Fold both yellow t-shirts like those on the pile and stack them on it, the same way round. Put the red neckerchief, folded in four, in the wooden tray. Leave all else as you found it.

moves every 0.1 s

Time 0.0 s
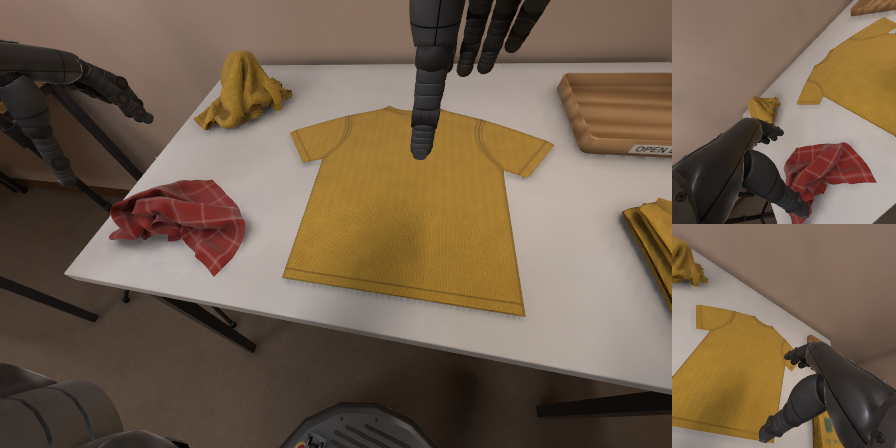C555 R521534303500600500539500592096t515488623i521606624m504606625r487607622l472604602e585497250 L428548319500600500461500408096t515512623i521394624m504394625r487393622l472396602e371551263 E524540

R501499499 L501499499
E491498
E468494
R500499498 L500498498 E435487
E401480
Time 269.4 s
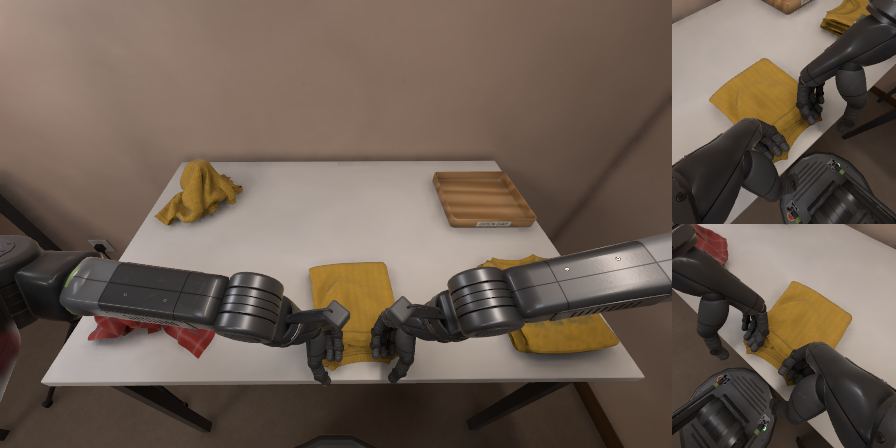C546 R525629291476585453468539586036t515521624i521572625m504572625r487572621l473574610e617547287 L501630290525585453470461413035t515478624i521428625m504428626r488428622l472426609e402573294 E500542

hold
hold
R500496499t500494500i500506500m500506500r500506500l500507500 L500496500t500506501i500494501m500494500r500493500l500493500
R500493499t500488500i500512500m500512500r500512500l501509500 L500493500t500512501i500488501m500488500r500488500l500488500
R500489500t500484500i500516500m500517500r500515500l500516499 L499489500t500517500i500484500m500484500r500485500l501487500
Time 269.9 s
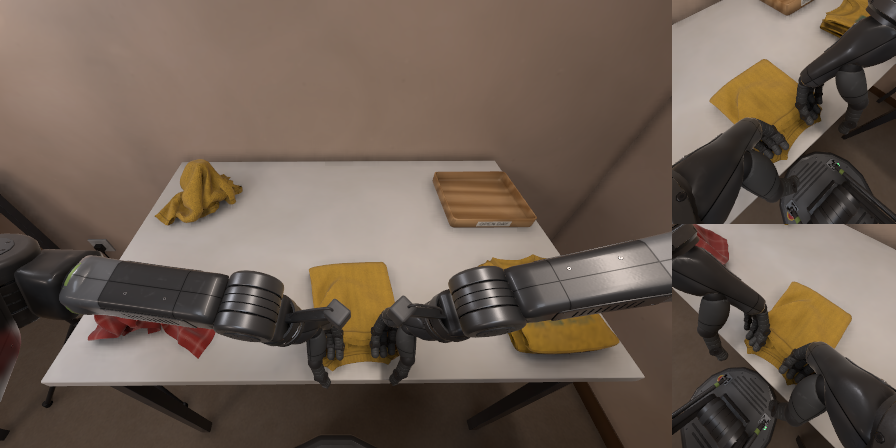C546 R525628290476585453468539586046t515517624i521577625m504577625r487578622l473580610e617546286 L501629290525585453469461413046t515483625i521422626m504422626r488422622l472420609e403572294 E500542

R500487501t500482500i500517500m500518500r500518500l500516497 L499486501t500518500i500482500m500482500r500483500l500484497
R500486502501501500500t500482500i500518500m500518500r500518500l499515495 L499485503501499500500t500519500i500482500m500482500r500482500l500485495
R502488504502502500500t500482498i500516499m500517500r500517500l500513494 L498487504502497500500t500518498i500483498m500482499r500482500l500487494
R505489506504504500500i500511499m500512500r500510500 L495490506503496500500l500491495
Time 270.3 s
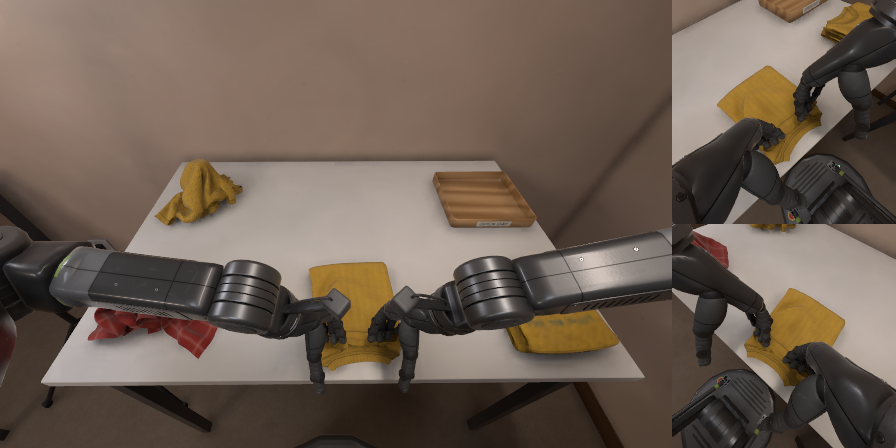C546 R526623292476586454469538587091t515494624i521600625m504600625r487600622l473597606e618543285 L501623291525586455471462412092t515506624i521398626m504400626r488400622l472401605e402569294 E500542

R509491508505504500500i500506499r500507500 L492491508505496500500r500493500
R512493509504504500500l499503498 L490492510505496500500m500498500l500498499
R512495510504504500500 L489494510504496500500l500501501
R510497509503503500500 L490497509503497500500l500501501
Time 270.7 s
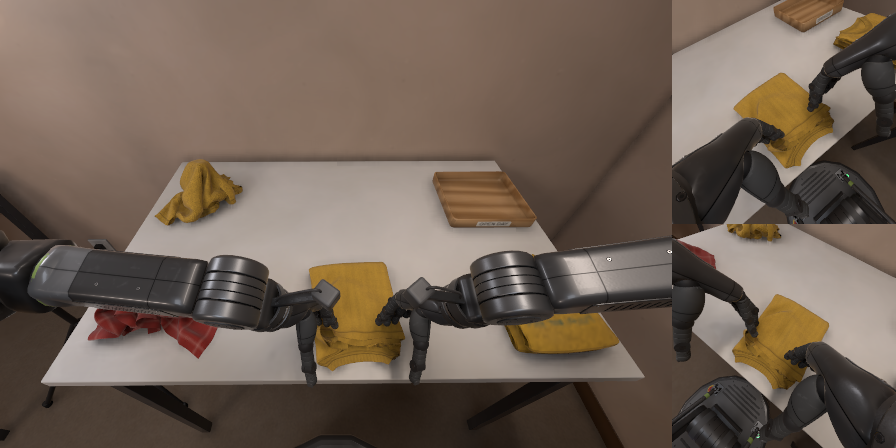C546 R530621296473588461474533591096t515488623i522606624m504606625r487607622l472602603e623543280 L497621295528588462476468408096t515512623i521399626m504393625r488393622l472396602e398567292 E500542

R507499506502502500500 L493499506502498500500l500499500
R504499503
L499499501
hold
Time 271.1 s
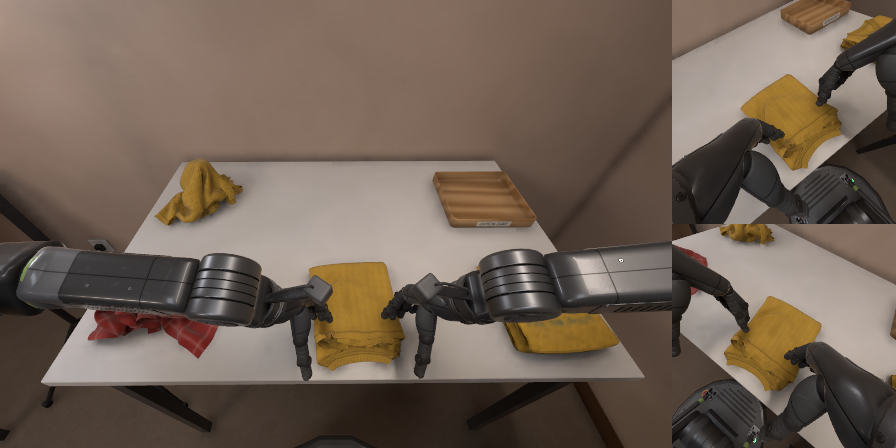C546 R532621298472589463476531592096t515488623i522606624m504606625r487607622l472601604e624543278 L496621297528589464478469407096t515512623i521399626m504393625r488393622l472397603e397567291 E500542

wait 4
R500499500
R500499501 L500500501 B498500500
R500499503 L500500503 B497500500
R500499504e498496502 L500499504 B495500500
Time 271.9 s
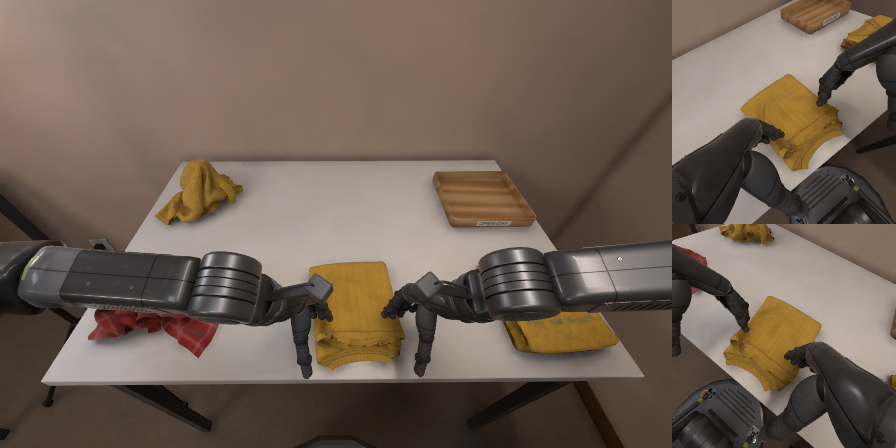C546 R532621298472589463476531592096t515488623i522606624m504606625r487607622l472601604e624543277 L496621297528589464478469407096t515512623i521399626m504393625r488393622l472397603e397567291 E500542

R500499505 L499498505 B494500500
R500499507 L499499507 B492500500
R499499508 L500499508 B491500500
R499499509 L500499509e503494502 B490500501
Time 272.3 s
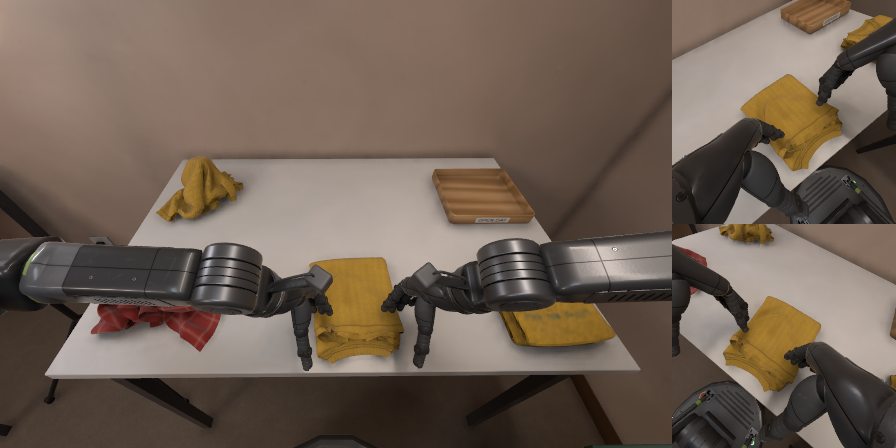C547 R532620301472589463476531592096t515488623i522606624m504606625r487607622l472601604e623541279 L496620301528589463478469408096t515512623i521399626m504393625r488393622l472397603e397567291 E500542

R500499510 L500499511e502494502 B489500501
R501499512 L500499512 B487500500
R500500513 L500500513 B486500500
R500499513 L500498513 B485500500
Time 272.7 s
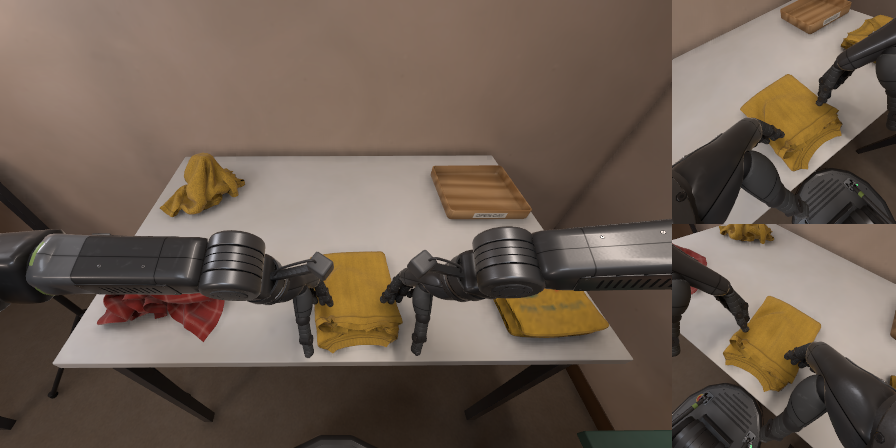C546 R532621306473589463476531592096t515488623i522606624m504606625r487607622l472601604e622541280 L496621306528589463478469408096t515512623i521399626m504393625r488393622l472397603e398565292 E500542

R500499514 L500498515 B485500501
R500499516500501500500 L500499516 B484500501
R500499517 L500499517 B483500501
R500499516 L500499517 B482500500
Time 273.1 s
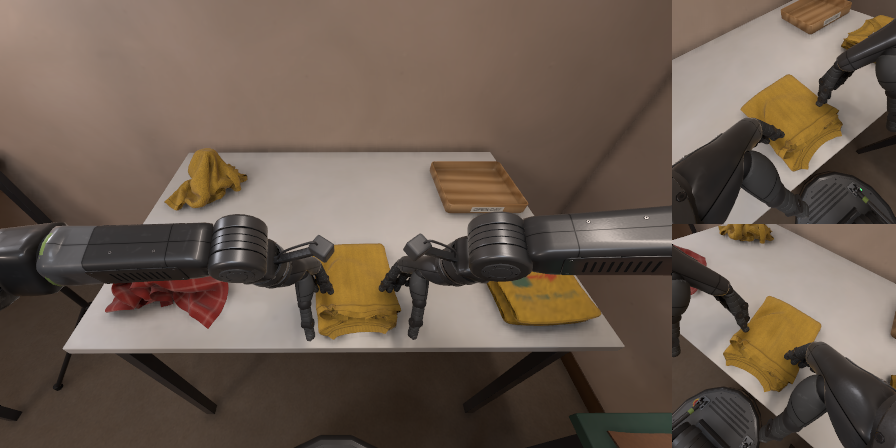C546 R532621313472588463476531592096t515488623i522606624m504606625r487607622l472602604e620541282 L496621312528589463478469408096t515512623i521399626m504393625r488393622l472397603e399565293 E500542

R500498516e494495506 L500499516 B482500500
R500498517 L500499517 B482500500
R501499518 L500499517500501500500 B483500501
R501499517 L500498518e505495503 B483500501
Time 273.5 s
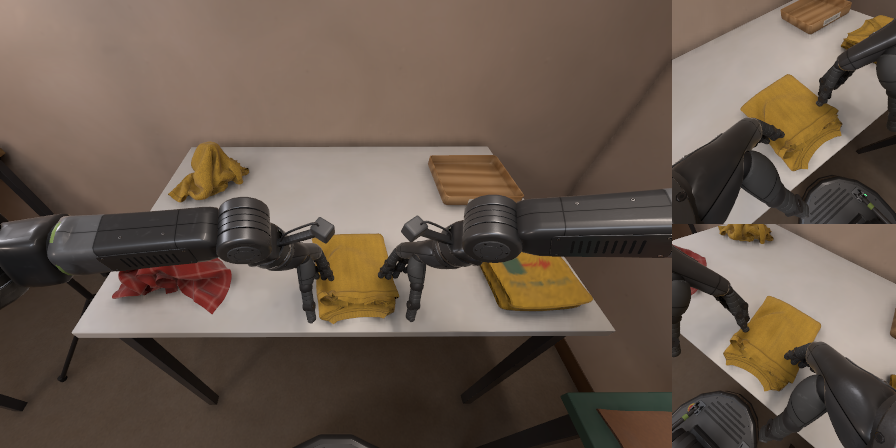C547 R532620320472589463476531592096t515488623i522606624m504606625r487607622l472602604e618539284 L496620320528589463477469408096t515512623i521398626m504393625r488393622l472397603e400564294 E500542

R500499517 L500499517 B483500501
R500498516 L500499516 B482500500
R500499515 L501500515 B483500500
R500499515 L501499516 B484500500
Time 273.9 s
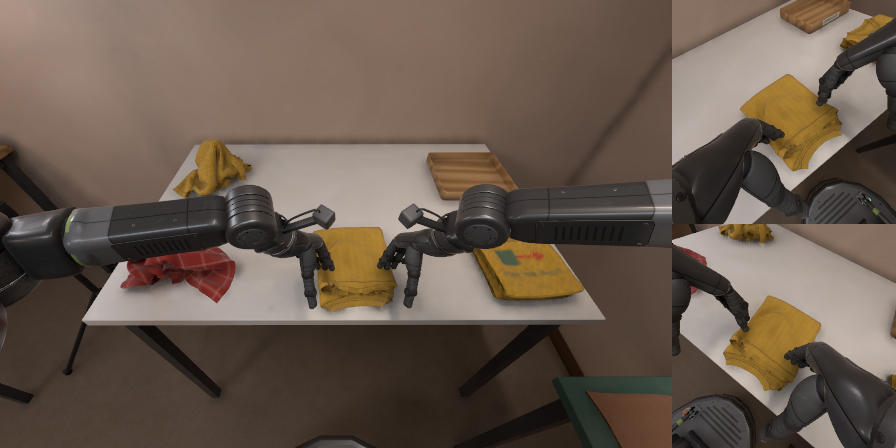C546 R533621327472588463476531592096t515488623i522606624m504606625r487607622l472602604e616540287 L497621327528589463477469408096t515512623i521398626m504393625r488393622l472397603e402564296 E500542

R500499515 L500499515 B485500500
R501500515 L499499515 B485500500
R500499513 L500499513 B486500501
R500498511501501500500 L501498511 B487500501
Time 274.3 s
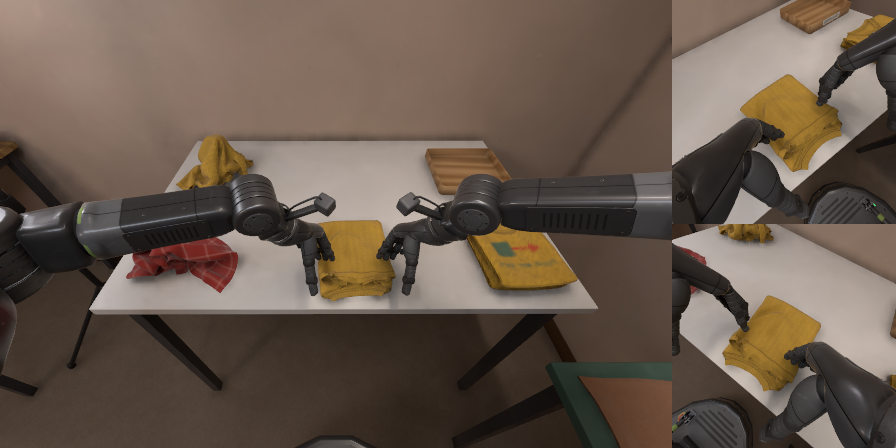C546 R533621333472588463476531592096t515488623i522606624m504606625r487607622l472602603e614541288 L497621333528589463477469408096t515512623i521398625m504393625r488393622l472397603e404564297 E500542

R500498510 L500499511 B488500500
R501499510 L500499510 B490500500
R500499508 L500499508 B491500500
R500499508 L500499507 B492500501
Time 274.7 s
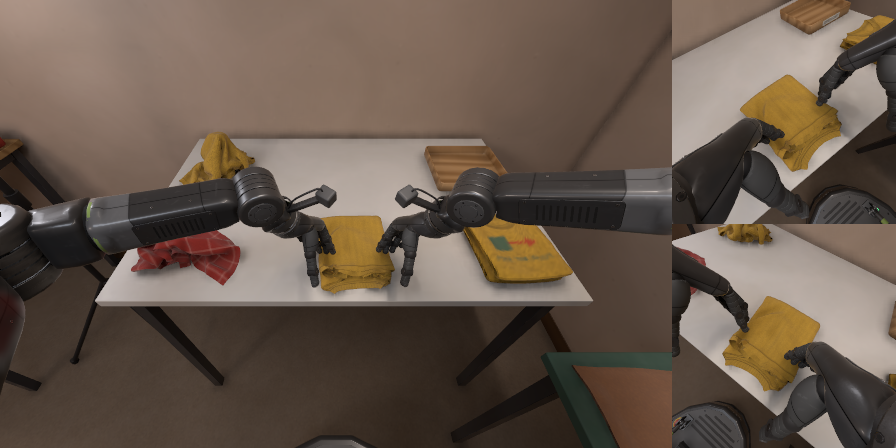C546 R533621338472589464477531592096t515488623i522606624m504606625r487607622l472602603e612541290 L497621338528589463477469408096t515512623i521398625m504393625r488393622l472397603e406564298 E500542

R500499505 L500499505 B494500500
R500499503 L500499503 B496500500
L500499503 B497500500
R499499501
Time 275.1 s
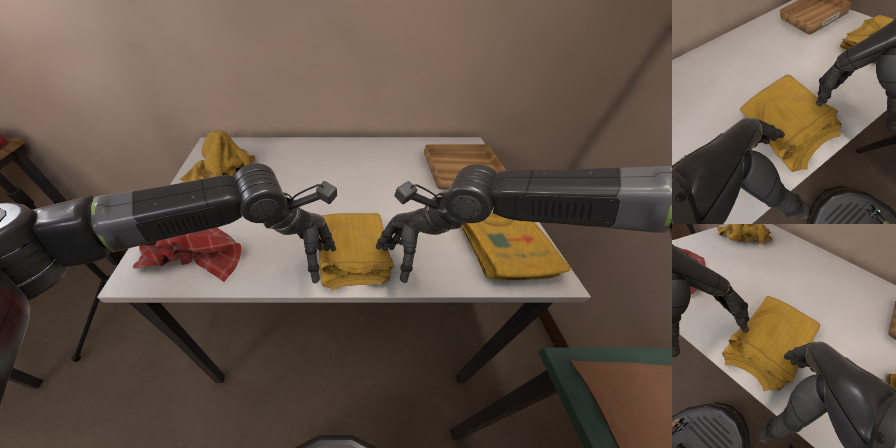C546 R533621339472589463477531592096t515488623i522606624m504606625r487607622l472603603e612542290 L497621339528589463477469408096t515512623i521398625m504393625r488393622l472397603e407564298 E500542

hold
Rl500502499 L499499499
hold
R500499499
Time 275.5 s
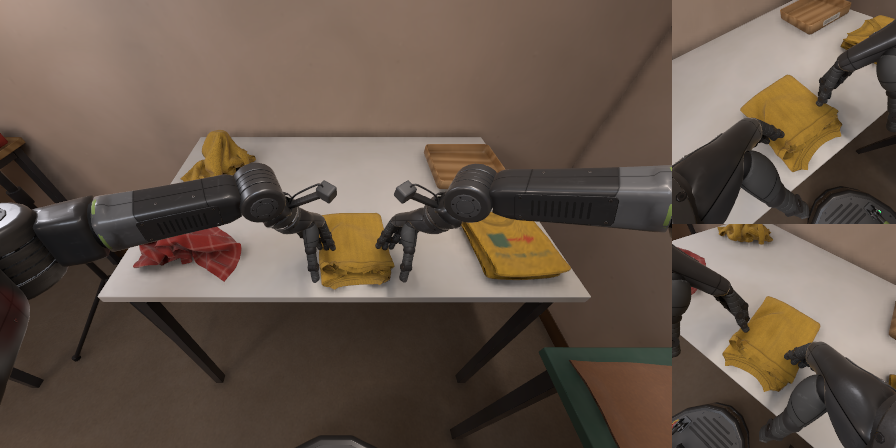C546 R533621340472589464477531592096t515488623i522606624m504606625r487607622l472603603e612542290 L497621340528589463477469408096t515512623i521398625m504393625r488393622l472397603e407564298 E500542

hold
hold
hold
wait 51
R499499499502500500500 L500499499502500500500
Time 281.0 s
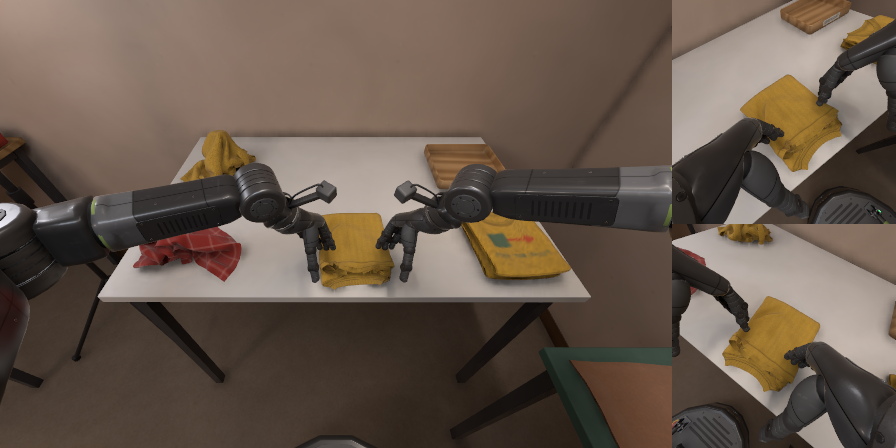C546 R533621340472589464477531592096t515488623i522606624m504606625r487607622l472604602e612542290 L497621340528589463477469408096t515512623i521396625m504393625r488393622l472397603e407564298 E500542

R498500499504500500500 L501500499504499500500
R498501498506501500500 L502501498506499499500
R497502498508502501500 L502503498508499499500
R497504498510502501500 L503505498510499499500
